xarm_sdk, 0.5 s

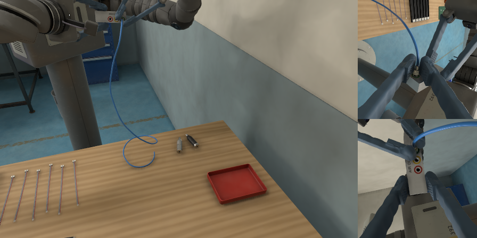R 413 -71 1242, -30 93 -19, 9 -17 -98, 27. L 466 -39 1239, -40 -64 -65, -54 -40 74, 6. Camera 989 -478 1397, -49 65 -59, 79 61 1
right.set_servo_cartesian([413.1, -71.3, 1242.1, -101.2, -1.8, 18.1])
right.set_gripper_position(184)
left.set_servo_cartesian([466.1, -39.4, 1238.7, 131.4, -10.9, -41.5])
left.set_gripper_position(44)

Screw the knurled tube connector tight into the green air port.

right.set_servo_cartesian([420.4, -73.9, 1210.5, -85.2, -29.4, 19.9])
right.set_gripper_position(1)
left.set_servo_cartesian([467.6, -37.9, 1235.7, 94.9, -10.5, -41.7])
left.set_gripper_position(2)
